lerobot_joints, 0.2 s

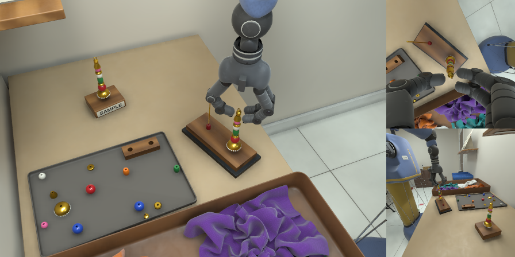R joints 115 49 -120 126 -72 6 3, 614 -275 170, 0 1 -100, -94 34 0, 19, tips 0 -22 159, 15 20 161, -15 20 160. Torso joints 705. Base. Camera 807 324 820, -9 -66 -75, -99 13 1
{"j1.pos": 114.9, "j2.pos": 49.5, "j3.pos": -120.4, "j4.pos": 125.8, "j5.pos": -71.8, "j6.pos": 6.4, "j7.pos": 3.1, "grip.pos": 13, "thumb_x.pos": 0.0, "thumb_y.pos": -21.6, "thumb_z.pos": 158.7, "index_x.pos": 15.2, "index_y.pos": 20.3, "index_z.pos": 160.6, "middle_x.pos": -15.2, "middle_y.pos": 19.8, "middle_z.pos": 159.8, "t1.pos": 705.4, "forward.pos": 0.0, "left.pos": 0.0, "turn_left.pos": 0.0}

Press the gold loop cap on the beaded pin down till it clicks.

{"j1.pos": 116.0, "j2.pos": 49.7, "j3.pos": -119.7, "j4.pos": 126.2, "j5.pos": -72.7, "j6.pos": 7.7, "j7.pos": 3.4, "grip.pos": 13, "thumb_x.pos": 0.0, "thumb_y.pos": -21.8, "thumb_z.pos": 158.8, "index_x.pos": 15.2, "index_y.pos": 20.4, "index_z.pos": 160.5, "middle_x.pos": -15.2, "middle_y.pos": 20.0, "middle_z.pos": 159.7, "t1.pos": 705.5, "forward.pos": -0.1, "left.pos": 0.0, "turn_left.pos": 0.0}
